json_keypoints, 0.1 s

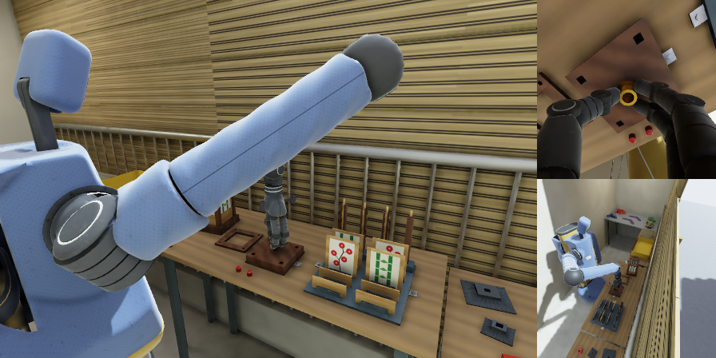R 611 -102 62, -1 0 -100, -42 -91 1, 17, tips 0 -19 176, 15 20 178, -15 21 178. Base. Camera -55 -762 595, 66 68 -31, 70 -71 -4
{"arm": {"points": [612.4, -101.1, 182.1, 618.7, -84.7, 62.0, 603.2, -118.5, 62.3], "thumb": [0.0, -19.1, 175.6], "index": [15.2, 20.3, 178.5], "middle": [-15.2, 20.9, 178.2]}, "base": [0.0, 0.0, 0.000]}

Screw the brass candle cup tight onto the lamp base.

{"arm": {"points": [613.4, -102.6, 181.8, 620.0, -94.9, 61.7, 603.4, -109.7, 61.9], "thumb": [0.0, -0.4, 166.9], "index": [15.2, 2.3, 171.4], "middle": [-15.2, 3.0, 171.2]}, "base": [-0.1, 0.2, 0.000]}
